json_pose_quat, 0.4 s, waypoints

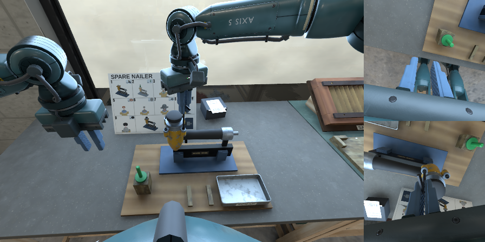R 470 -29 316, -1 0 -100, -44 90 1, 4. L 367 201 290, 1 -1 -100, 0 -100 1, 24. Base. Head -3 42. Camera 112 -4 592, 74 -4 -67, -5 -100 0
{"right": {"position": [0.470, -0.029, 0.316], "rotation": [0.005, 0.229, -0.974, -0.002], "gripper": 0.004}, "left": {"position": [0.367, 0.201, 0.290], "rotation": [0.004, 1.000, 0.002, 0.003], "gripper": 0.024}, "base": [0.000, 0.000, 0.000], "head": [-0.052, 0.739]}

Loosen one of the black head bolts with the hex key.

{"right": {"position": [0.470, -0.028, 0.316], "rotation": [0.003, -0.210, -0.978, 0.000], "gripper": 0.000}}
